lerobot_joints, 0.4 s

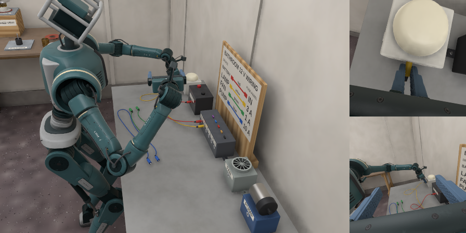R joints 33 44 12 111 -53 84 -35, 387 -222 412, 12 99 -7, 99 -11 5, 110. L joints 58 51 -62 81 -120 67 28, 593 346 54, 41 -2 -91, 1 -100 2, 11. Torso joints 383. Base. Camera 167 -1312 957, 19 81 -56, 98 -22 3
{"right_j1.pos": 33.2, "right_j2.pos": 43.7, "right_j3.pos": 12.0, "right_j4.pos": 111.0, "right_j5.pos": -53.3, "right_j6.pos": 83.6, "right_j7.pos": -35.1, "right_grip.pos": 100, "left_j1.pos": 57.5, "left_j2.pos": 51.4, "left_j3.pos": -61.7, "left_j4.pos": 81.3, "left_j5.pos": -119.5, "left_j6.pos": 66.8, "left_j7.pos": 28.0, "left_grip.pos": 10, "t1.pos": 383.5, "forward.pos": 0.0, "left.pos": 0.0, "turn_left.pos": 0.0}

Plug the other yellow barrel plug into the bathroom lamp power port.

{"right_j1.pos": 33.2, "right_j2.pos": 43.7, "right_j3.pos": 12.2, "right_j4.pos": 111.1, "right_j5.pos": -53.2, "right_j6.pos": 83.6, "right_j7.pos": -35.0, "right_grip.pos": 100, "left_j1.pos": 56.8, "left_j2.pos": 52.5, "left_j3.pos": -61.5, "left_j4.pos": 83.5, "left_j5.pos": -120.2, "left_j6.pos": 66.1, "left_j7.pos": 29.3, "left_grip.pos": 0, "t1.pos": 383.3, "forward.pos": 0.4, "left.pos": 0.0, "turn_left.pos": -0.1}
